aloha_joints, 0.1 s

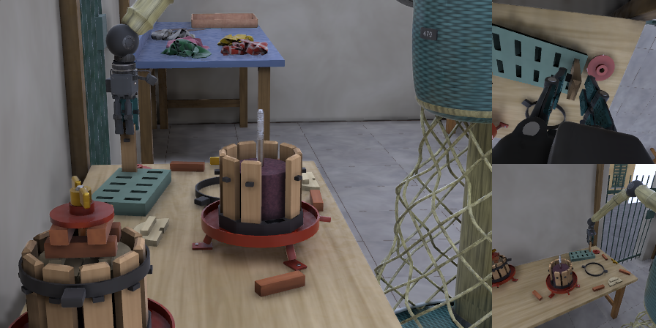R joints 117 29 13 78 -36 -44 41, 852 -444 885, 0 0 -100, -56 -83 0, 36. Torso joints 713. Base. Camera 1421 1436 1363, -42 -86 -29, -90 44 0
[2.045, 0.504, 0.222, 1.354, -0.628, -0.776, 0.711, 0.32, 0.713, 0.000, 0.000, 0.000]

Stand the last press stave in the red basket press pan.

[2.043, 0.504, 0.221, 1.356, -0.628, -0.771, 0.712, 0.32, 0.713, 0.000, 0.000, 0.000]
